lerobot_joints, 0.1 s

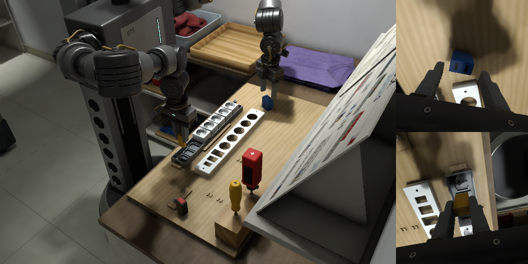R joints 110 25 -110 135 -70 5 111, 383 -172 882, 0 0 -100, -100 5 0, 23. L joints 108 30 -118 108 -67 9 47, 507 232 855, 0 0 -100, 88 -48 0, 56. Torso joints 648. Base. Camera 971 -884 1659, -45 62 -64, 84 54 -7
{"right_j1.pos": 110.0, "right_j2.pos": 25.0, "right_j3.pos": -109.6, "right_j4.pos": 135.2, "right_j5.pos": -69.6, "right_j6.pos": 5.3, "right_j7.pos": 110.8, "right_grip.pos": 21, "left_j1.pos": 107.7, "left_j2.pos": 30.2, "left_j3.pos": -118.1, "left_j4.pos": 107.9, "left_j5.pos": -67.2, "left_j6.pos": 8.8, "left_j7.pos": 47.1, "left_grip.pos": 51, "t1.pos": 648.2, "forward.pos": 0.0, "left.pos": 0.0, "turn_left.pos": 0.0}

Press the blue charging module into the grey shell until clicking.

{"right_j1.pos": 108.8, "right_j2.pos": 24.9, "right_j3.pos": -110.2, "right_j4.pos": 134.7, "right_j5.pos": -69.6, "right_j6.pos": 3.9, "right_j7.pos": 110.3, "right_grip.pos": 0, "left_j1.pos": 106.8, "left_j2.pos": 30.0, "left_j3.pos": -118.3, "left_j4.pos": 107.7, "left_j5.pos": -66.8, "left_j6.pos": 7.9, "left_j7.pos": 47.1, "left_grip.pos": 51, "t1.pos": 648.1, "forward.pos": 0.0, "left.pos": 0.0, "turn_left.pos": 0.0}
